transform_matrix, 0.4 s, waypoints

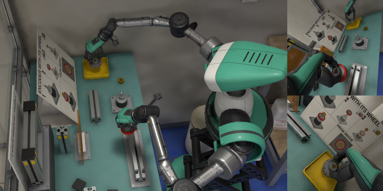R 661 -407 78, 0 0 -100, 91 42 0, 23, tips 14 27 124, 24 66 126, 6 63 124, -10 43 56, -22 42 51. L 469 48 163, 0 0 -100, -86 50 0, 24, tips 16 -26 125, 24 -65 126, 6 -65 126, -10 -42 59, -22 -40 54. Base. Camera 437 942 1502, -2 -62 -78, -100 -2 4
right matrix: -0.420 0.907 0.000 0.661 0.907 0.420 -0.002 -0.407 -0.002 -0.001 -1.000 0.078; gripper: 0.023; thumb: 0.014 0.027 0.124; index: 0.024 0.066 0.126; middle: 0.006 0.063 0.124; ring: -0.010 0.043 0.056; little: -0.022 0.042 0.051
left matrix: -0.504 -0.864 -0.003 0.469 -0.864 0.504 0.002 0.048 -0.001 0.004 -1.000 0.163; gripper: 0.024; thumb: 0.016 -0.026 0.125; index: 0.024 -0.065 0.126; middle: 0.006 -0.065 0.126; ring: -0.010 -0.042 0.059; little: -0.022 -0.040 0.054
base: 0.000 0.000 0.000

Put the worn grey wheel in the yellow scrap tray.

right matrix: -0.419 0.908 0.004 0.661 0.908 0.419 -0.005 -0.407 -0.006 0.001 -1.000 0.074; gripper: 0.009; thumb: 0.015 0.030 0.124; index: 0.023 0.060 0.124; middle: 0.006 0.064 0.125; ring: -0.010 0.042 0.058; little: -0.021 0.041 0.053
left matrix: -0.504 -0.864 -0.003 0.468 -0.864 0.504 0.002 0.049 0.000 0.003 -1.000 0.164; gripper: 0.009; thumb: 0.016 -0.034 0.123; index: 0.023 -0.061 0.125; middle: 0.006 -0.062 0.125; ring: -0.010 -0.042 0.061; little: -0.021 -0.040 0.055
